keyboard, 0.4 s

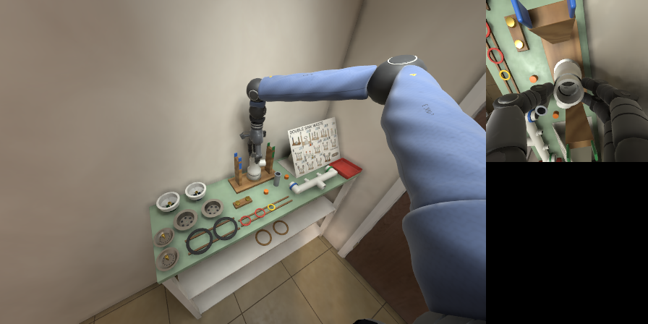R 65 537 728, 0 100 1, -22 -1 97, 47, tips 0 -34 177, 15 34 179, -15 35 179. Base. Head -8 38. Camera 715, 0 62 78, 100 0 0

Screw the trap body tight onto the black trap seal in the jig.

> d2 f1 w1 q36 z13 thumb 0 -6 0 index 0 6 -1 middle 0 6 -1
